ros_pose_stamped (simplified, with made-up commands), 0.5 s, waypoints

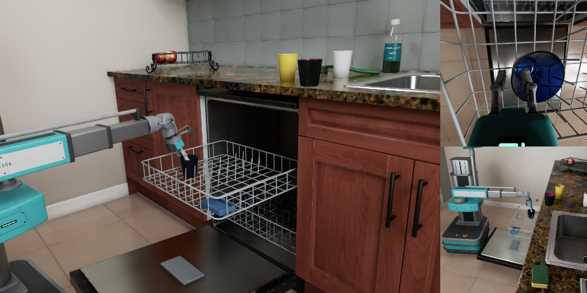R 83 826 580, 17 34 -92, 98 -16 12, 26. Camera 1173 -156 1062, -64 71 -28, 75 66 -4
pose: {position: {x: 0.0834, y: 0.8259, z: 0.5799}, orientation: {x: -0.740, y: -0.643, z: -0.182, w: 0.074}}
gripper: {position: 0.0260}

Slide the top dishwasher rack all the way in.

pose: {position: {x: 0.0855, y: 0.8228, z: 0.6158}, orientation: {x: -0.699, y: -0.618, z: -0.308, w: 0.188}}
